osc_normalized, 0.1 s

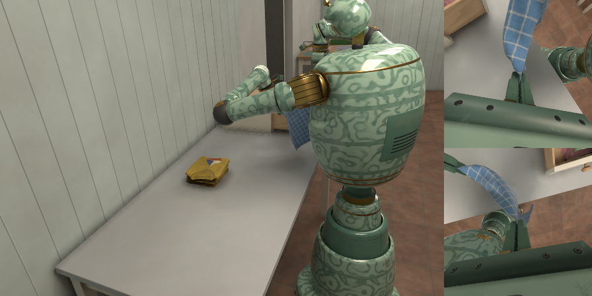R 362 -105 1146, 4 3 -100, 56 -83 0, 2. L 411 78 1018, -7 -43 -90, -98 18 -1, 2. Base. Camera -762 970 1558, 81 -40 -43, -48 -87 -9

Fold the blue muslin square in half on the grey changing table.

[-0.004, -0.008, -0.013, -0.013, 0.002, 0.089, 0.90, -0.021, 0.017, 0.020, 0.051, -0.001, 0.016, 0.91, 0.000, 0.000, 0.000]
